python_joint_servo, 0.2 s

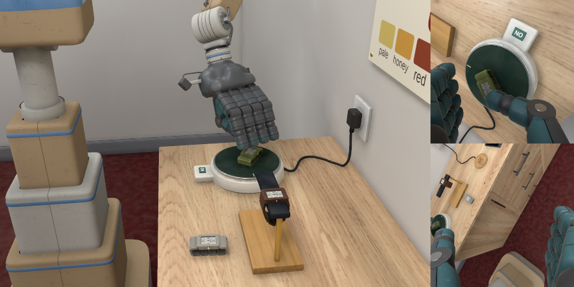R joints 50 3 83 40 -102 97, 643 20 302, 22 58 -79, 47 -77 -43, 156, tips 0 -96 181, 43 93 184, 14 93 184, -14 93 184, -43 93 184. L joints -31 72 122 39 -57 59, 331 531 83, 38 17 -91, -81 -41 -42, 48, tips 0 -12 165, 43 -85 184, 14 -85 184, -14 -85 184, -43 -85 184. Torso joints 650. Camera 1292 388 568, -88 8 -46, 10 99 -2
right.servo_j([0.877, 0.050, 1.443, 0.693, -1.778, 1.686])
right.gripper.move(0.156)
right.move_thumb(0.000, -0.096, 0.181)
right.move_index(0.043, 0.093, 0.184)
right.move_middle(0.014, 0.093, 0.184)
right.move_ring(-0.014, 0.093, 0.184)
right.move_little(-0.043, 0.093, 0.184)
left.servo_j([-0.548, 1.253, 2.134, 0.684, -0.990, 1.023])
left.gripper.move(0.048)
left.move_thumb(0.000, -0.012, 0.165)
left.move_index(0.043, -0.085, 0.184)
left.move_middle(0.014, -0.085, 0.184)
left.move_ring(-0.014, -0.085, 0.184)
left.move_little(-0.043, -0.085, 0.184)
torso.move(0.650)

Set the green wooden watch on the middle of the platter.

left.servo_j([-0.725, 1.485, 2.209, 0.541, -0.698, 1.367])
left.move_thumb(0.000, -0.011, 0.166)
